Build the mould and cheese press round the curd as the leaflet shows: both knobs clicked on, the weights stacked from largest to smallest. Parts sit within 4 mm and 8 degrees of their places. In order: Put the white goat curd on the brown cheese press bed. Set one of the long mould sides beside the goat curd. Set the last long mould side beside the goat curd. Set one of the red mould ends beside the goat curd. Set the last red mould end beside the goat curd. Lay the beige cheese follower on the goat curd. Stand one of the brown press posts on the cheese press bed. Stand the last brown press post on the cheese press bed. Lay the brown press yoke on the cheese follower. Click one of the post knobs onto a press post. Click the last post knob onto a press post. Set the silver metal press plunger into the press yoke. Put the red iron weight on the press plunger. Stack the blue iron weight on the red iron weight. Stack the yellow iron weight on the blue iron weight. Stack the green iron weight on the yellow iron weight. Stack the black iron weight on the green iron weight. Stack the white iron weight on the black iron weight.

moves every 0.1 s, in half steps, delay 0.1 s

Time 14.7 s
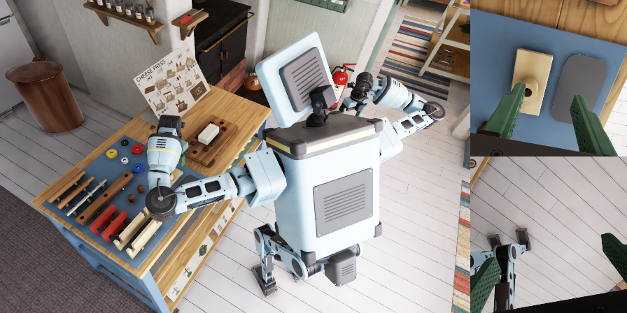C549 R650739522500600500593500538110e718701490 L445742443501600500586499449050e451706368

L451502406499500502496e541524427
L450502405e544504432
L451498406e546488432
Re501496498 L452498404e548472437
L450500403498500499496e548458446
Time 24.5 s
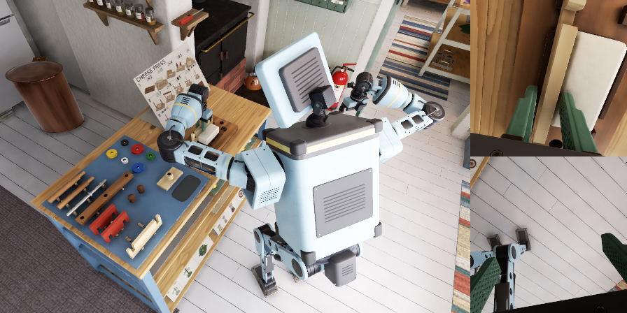C549 R650739522500600500593500538110e717701490 L468752509500600500586500449025e448703434

L500450500
L499438498
L499442491
L493460475
L486478458
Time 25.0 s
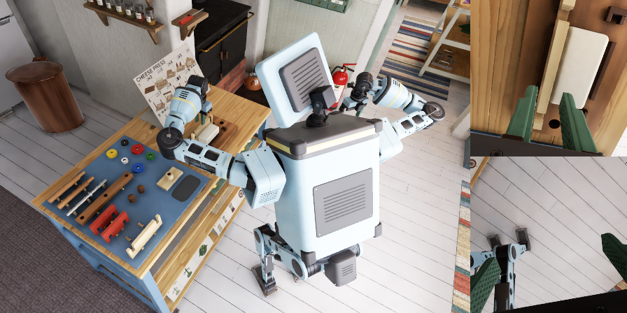C549 R650739522500600500593500538110e718701490 L468738507500600500586500449025e448698433

L478492437
L474500421500500500503
L472504408e481502406
L468504400e486502395
L466504398e492506395
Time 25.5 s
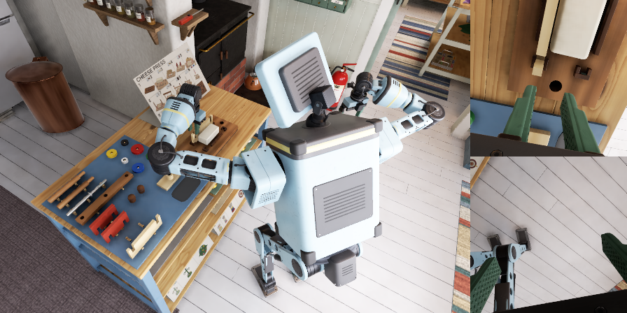C549 R650739522500600500593500538110e718701490 L460737485500600501586501449028e443699410

L468504398e501508396
L468504398
L468504398498500499503
L466504398
L466504398
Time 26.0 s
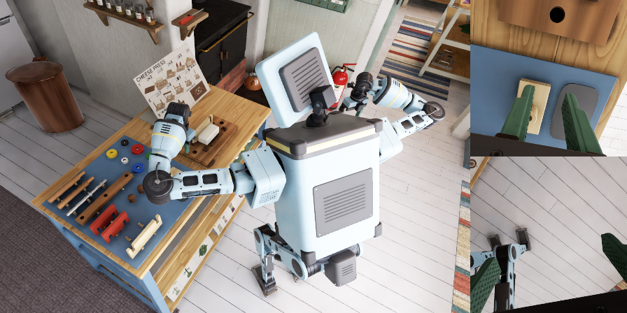C549 R650739522500600500593500538110e718701490 L452739457500600501586500449031e446702381

L468504398
L468504398
L466504398e548514410
L468504398500500500503
L468506400e559494422
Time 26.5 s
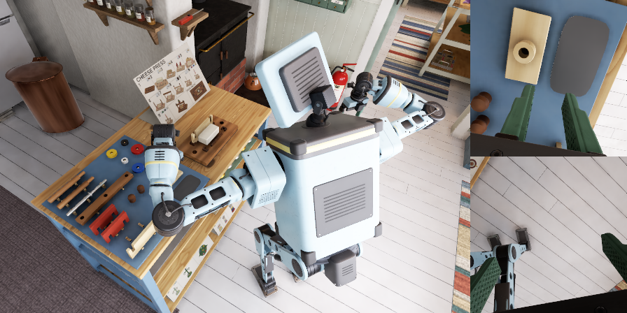C549 R650739522500600500593500538110e718701490 L443740429500600501586500449034e459705355

L466504398e564472428
L468502398e566466434
L468502398e565466445
L466504400e560478454
L466504400498500499503e554496460
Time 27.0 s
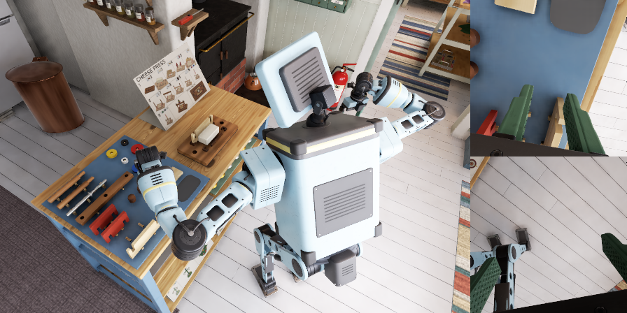C549 R650739522500600500593500538110e718701490 L433741401500600501586500449034e478697337

L468504400e548506467
L469504403
L471504410
L476504422
L481506438
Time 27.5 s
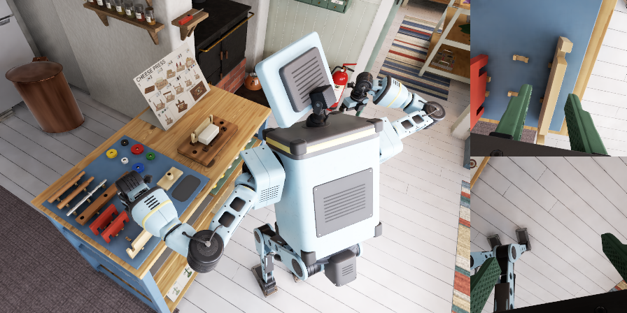C549 R650739522500600500593500538110e718701490 L425742375501600500586500449037e488698331

L485508452
L490512472
L495516488
L497512495
hold
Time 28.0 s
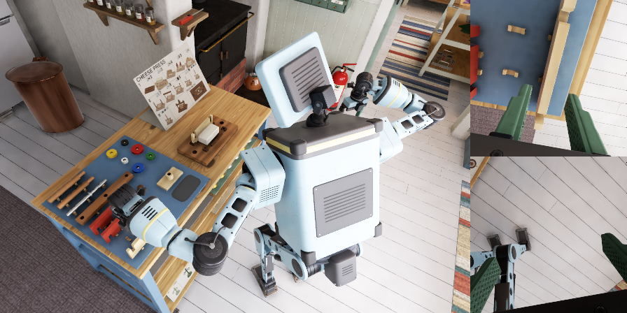C549 R650739522500600500593500538110e718701490 L423745368501600500586500449037e490698330

L500500500
hold
L499504502e500508500
L499524502502500501500e502514499
L499544502e506522495
L500550500
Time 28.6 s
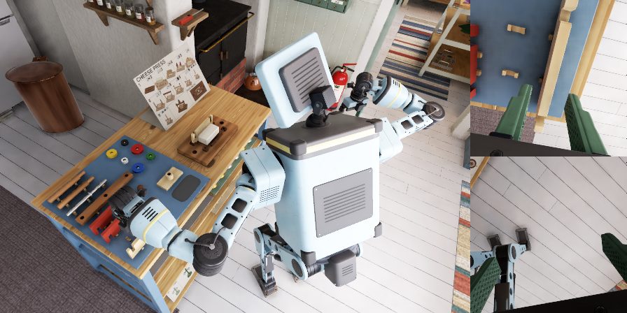C549 R650739522500600500593500538110e718701490 L423749368500600501586500449037e490701329

L500544500
L500528500
L500510500
L501504498
hold
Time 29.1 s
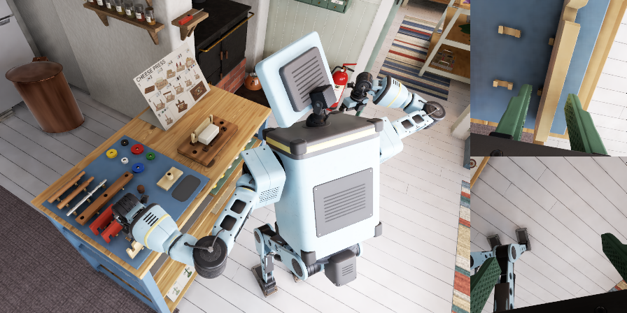C549 R650739522500600500593500538110e718701490 L423757368500600501586500449037e491703329

L500500500
L499498502500500500463
hold
L500500500
hold
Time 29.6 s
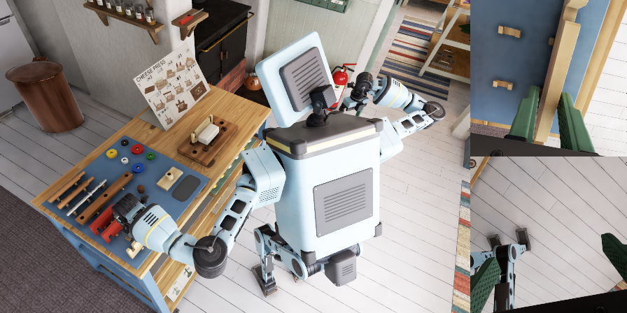C549 R650739522500600500593500538110e718701490 L423757368500600501586500449012e490703329

L500496500
L500478500
L503458503
L508450515501500502500
L515454532
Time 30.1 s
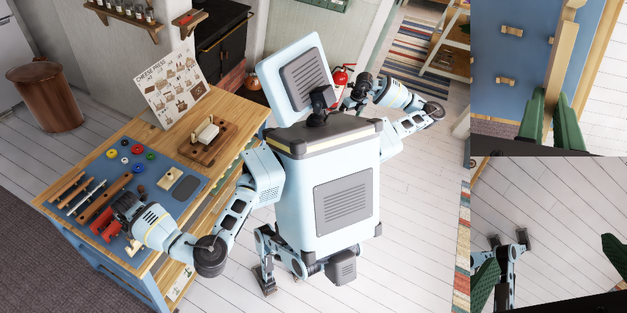C549 R650739522500600500593500538110e718701490 L423751369500600501586501449011e491700329

L521470546501500502500e495500503
L529486561
L535492576503500503500
L541492586503500503500
L543494591503500503500e473504515
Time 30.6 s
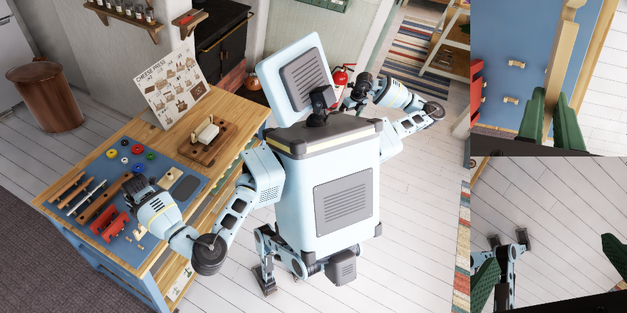C549 R650739522500600500593500538110e718701490 L431745385497600503586504449011e488699331

L545494593503500503500e464506521
L545494593505500504500e461502524
L545494591e453498532
L545494591503500503500e446498540
L545494593503500503500e443496543
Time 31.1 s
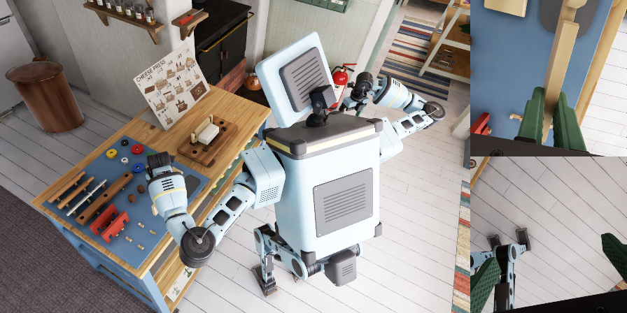C549 R650739522500600500593500538110e718701490 L443743410494600505586508450011e476700338

L545494593505500504500e439496555
L543492593505500504500e434504566
L543492593503500503500
L545494593503500503500
L545496591503500505500
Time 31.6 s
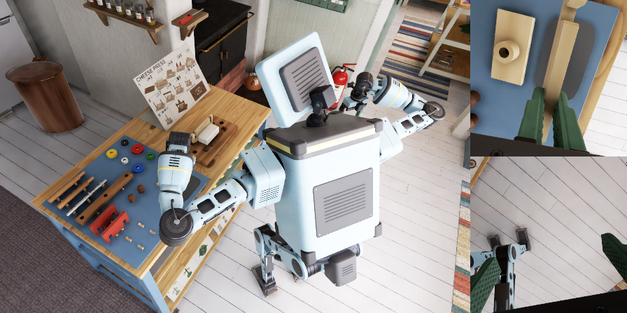C549 R650739522500600500593500538110e718701490 L456741436490599508586512450011e458700357

L543494591503500505500
L543494593503500503500
L545494593503500503500
L545494593503502503500
L545492591505502504500
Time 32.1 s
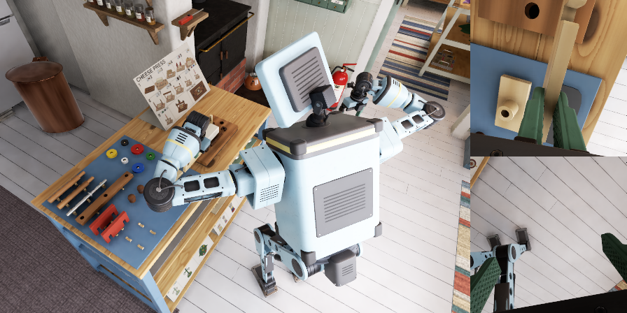C549 R650739522500600500593500538110e718701490 L468740461486599510585517450011e444703390

L543492591505500506500e490506622
L543494593e501498621
L543494591503500503500
L541496584505500504500
L537502572
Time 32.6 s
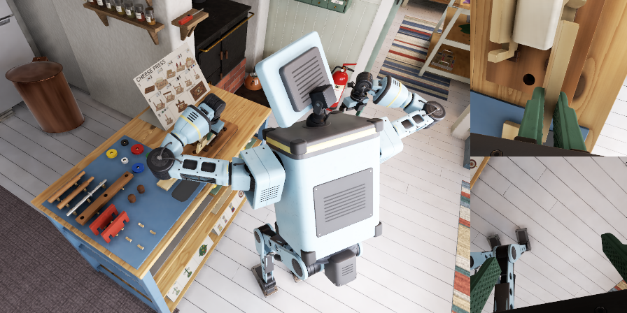C549 R650739522500600500593500538110e718701490 L480738486483598512584521451011e445704422

L530508559503500503500e516496563
L521524542e510490536
L511534524
L505530512
L503524505
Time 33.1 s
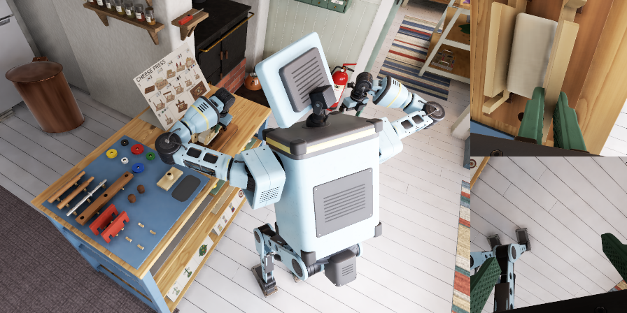C549 R650739522500600500593500538110e718701490 L486744498480597514584524451011e447704432

hold
L500502500
hold
hold
L501508498
L499516496
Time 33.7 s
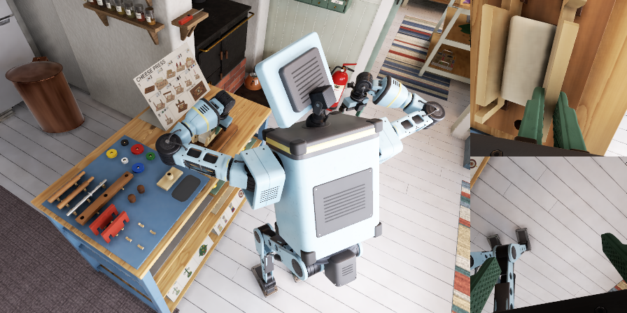C549 R650739522500600500593500538110e718701490 L486746499481597514584524451011e447705432

L499514496
L499510498
L499506498
L497504495499500502500
hold
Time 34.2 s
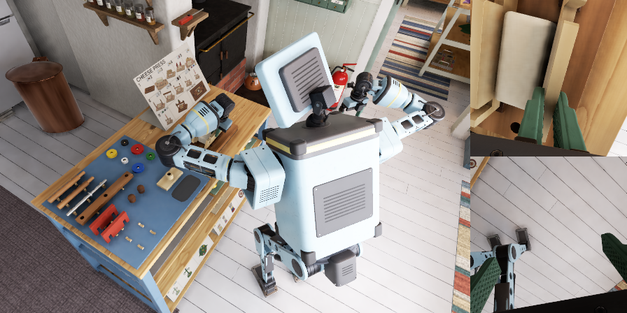C549 R650739522500600500593500538110e718701490 L486749498481597514584524451011e447706431

L501502498497500503500
L503504497496500501500
L503504497494500498500
L500502500492500491500
L498504501490500484500
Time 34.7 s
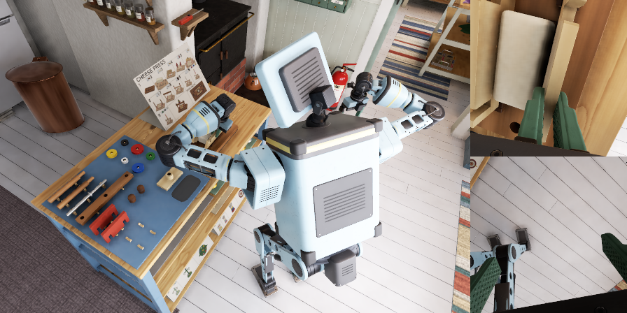C549 R650739522500600500593500538110e718701490 L486749498481597512584523451011e447706432

L494506505487500479500
L492510506486500477500
L493510504487500479500
L493510504491500487500
hold
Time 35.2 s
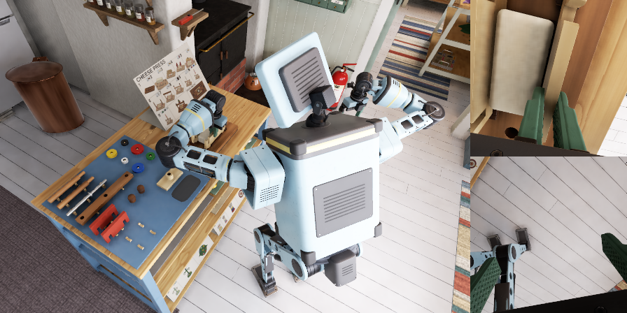C549 R650739522500600500593500538110e718701490 L484751499499600501586502449011e447708431

hold
L500502500
hold
L500502500500500500514
hold
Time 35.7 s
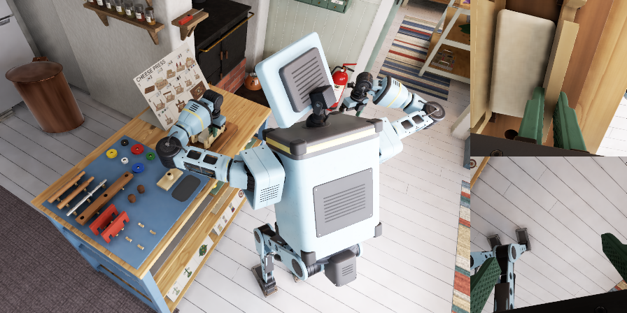C549 R650739522500600500593500538110e718701490 L484752499500600501586501449015e447708431

hold
hold
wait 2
L500474500
L500448500
L498438499e501470504
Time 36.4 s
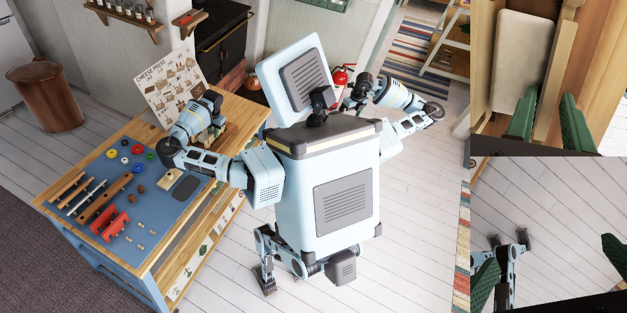C549 R650739522500600500593500538110e718701490 L484748499500600501586501449025e447706432

L495444494e500470500
L486460479
L473478465
L460492446
L449500434500500500503
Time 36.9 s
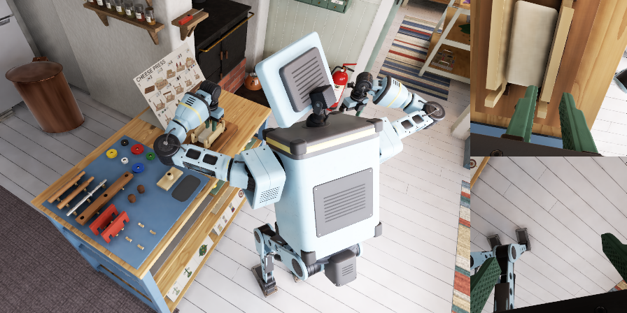C549 R650739522500600500593500538110e718701490 L480737493500600501586501449025e445702424

L442504424
L438504416
L436504414498500499500
L436504414
L436504414
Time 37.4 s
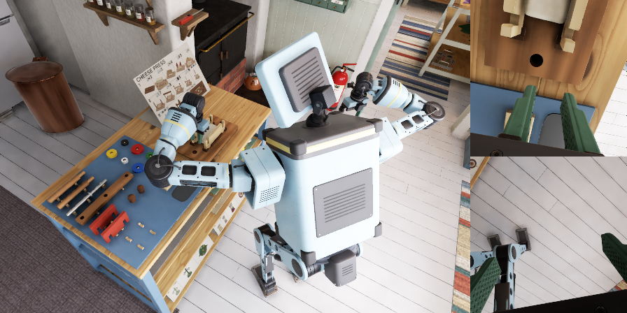C549 R650739522500600500593500538110e718701490 L463738472500600501586500449028e443703396

L438504414500500500503
L436504416
L436502416
L436502416
L436504414498500499500e534500425
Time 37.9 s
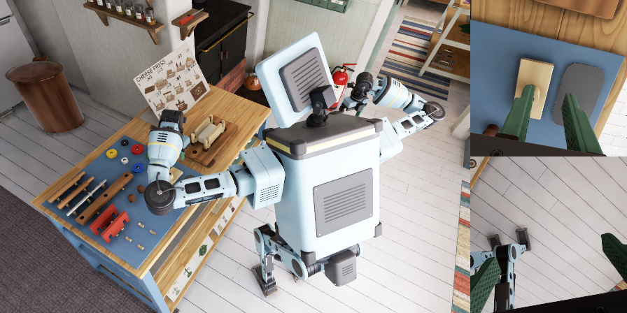C549 R650739522500600500593500538110e718701490 L446739448500600501586500449031e451700369

L436504414
L436504416
L436504416500500500503
L436504414e533500454
L436504414e528506463
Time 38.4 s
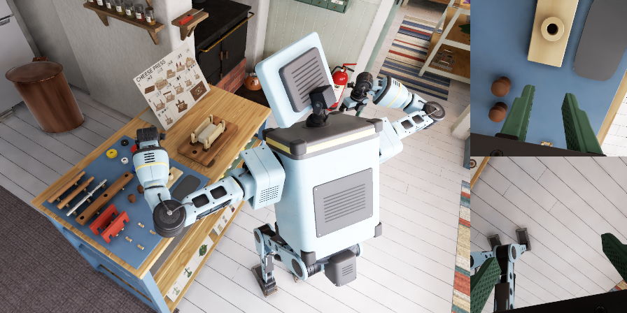C549 R650739522500600500593500538110e718701490 L428740425501600501586500449034e460700353

L436504414
L438506416
L436504416498500501503
L438504416
L439504419e506502494
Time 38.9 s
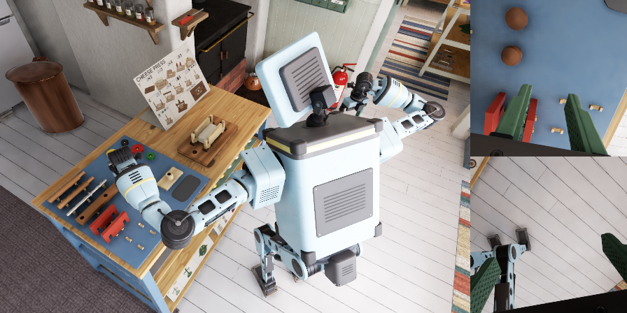C549 R650739522500600500593500538110e718701490 L410742401501600501586500449037e466699347

L444504424
L451502435
L461504448
L470508462
L480514475
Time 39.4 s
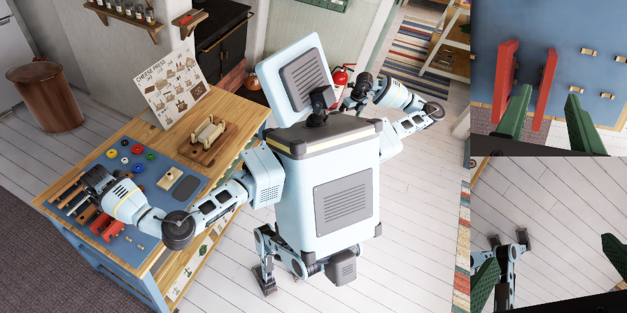C549 R650739522500600500593500538110e718701490 L397743383501600500586500449037e465699348

L491518489
hold
L500502500
L500500500
hold
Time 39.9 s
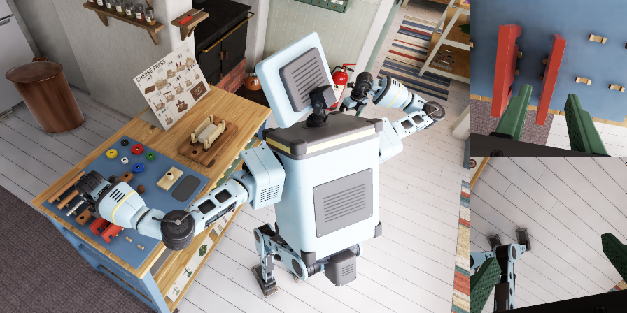C549 R650739522500600500593500538110e718701490 L395746381500600500586500449037e465700348

L500504500
L500524500502500501500
L500544500
L501548498
L500542500
L500528500e503512497
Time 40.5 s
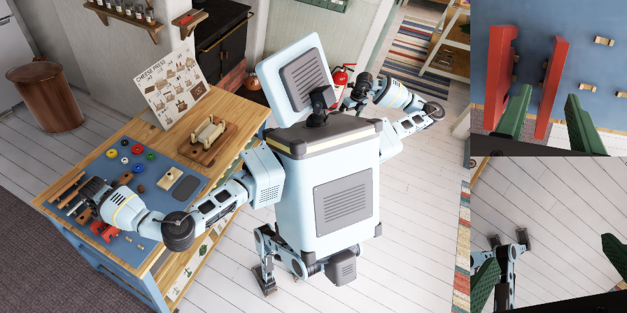C549 R650739522500600500593500538110e718701490 L395754380500600501586500449037e466701347

L499512502
L499504502
L500502500
hold
L501500498500500500463
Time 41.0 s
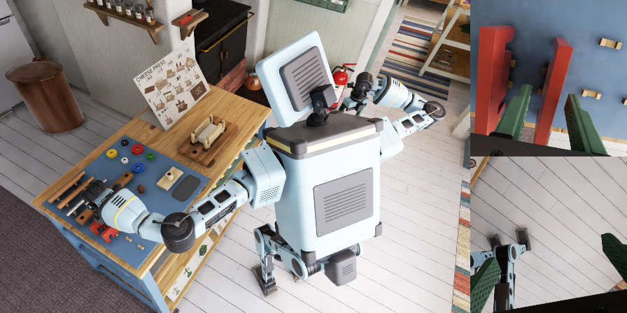C549 R650739522500600500593500538110e718701490 L395757381500600501586501449037e466702347

hold
L500500500
hold
hold
hold
L500496500
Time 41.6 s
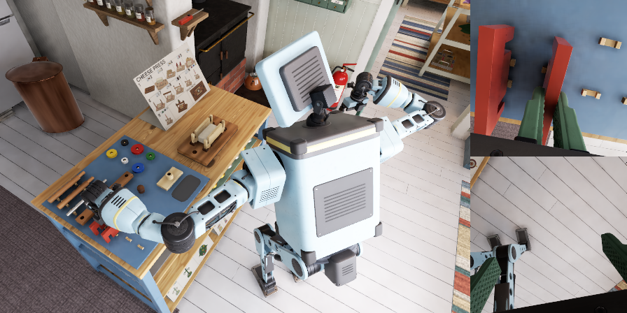C549 R650739522500600500593500538110e718701490 L395757380500600501586500449011e466702347

L499476502
L503454505500498500500
L512446516500494500500
L522452532500490500500
L533468550500484500500
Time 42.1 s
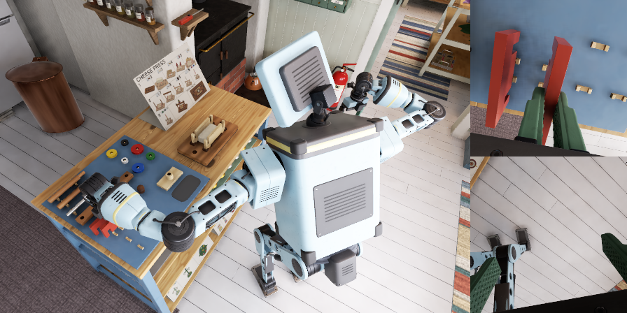C549 R650739522500600500593500538110e718701490 L398747384500600501588501453011e466700347

L543482565500480500500
L549486578500476500500e494506506
L555488588501472498500
L558486591501472498500
L558486591501472498500
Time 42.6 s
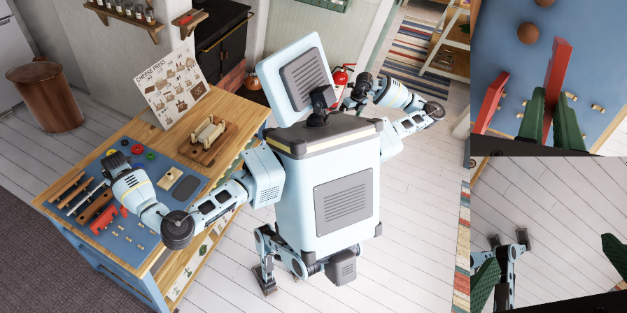C549 R650739522500600500593500538110e718701490 L412742406499600500597501474011e464700349

L558488591501470498500
L558488591500470500500e472504535
L560486591500472500500e468508543
L560486591501472498500e466506548
L558486591501470498500e463504560
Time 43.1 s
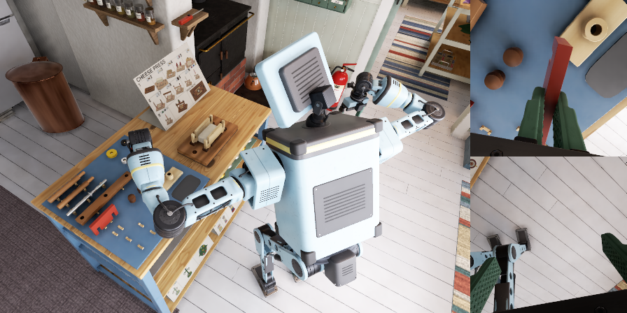C549 R650739522500600501593500538110e718701490 L428738431500600500600500501011e456700360

L558488591500470500500
L558486591502470501500
L558488591501470498500
L558486591501472498500
L558486591500472500500
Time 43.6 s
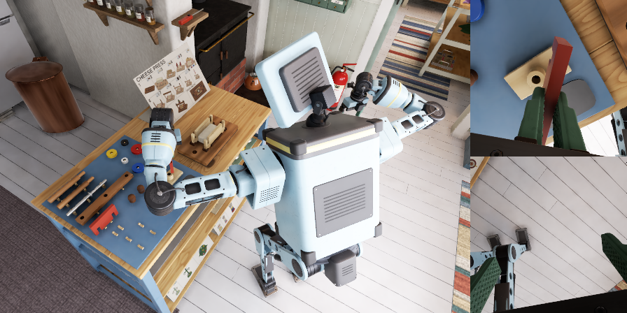C549 R650739522500600500593500538110e718701490 L444735456500600500596500529011e446701381

L558488591500470500500
L558488591500470500500
L558486591502470501500e492494600
L558486591502470501500
L559486589500472500500
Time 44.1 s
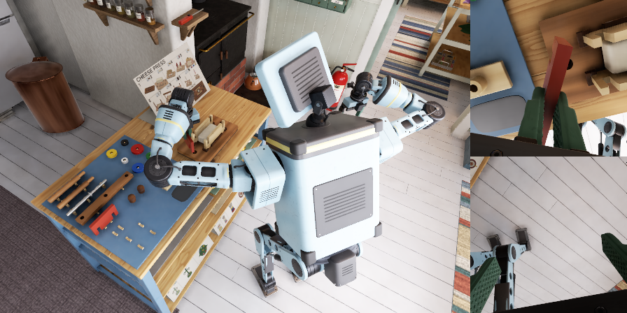C549 R650739522500600500593500538110e718701490 L460731481500600500584500554011e443701409

L560488591500472500500e513486600
L558488591502472501500e521468596
L558486591502472501500e527460590
Re501496498 L559486589502470501500e534466588
L555488586500472500500e540478588
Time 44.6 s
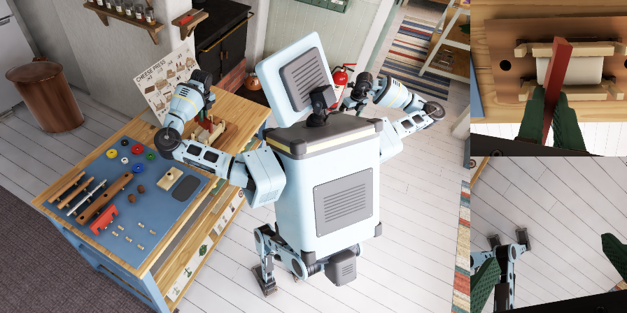C549 R650739522500600500593500538110e718701490 L476727505499600499566501575011e449693436

L550492576501476498500e539488577
L541496563502480499500e536488561
L530512547502484501500
L521526534502490501500
L511530518
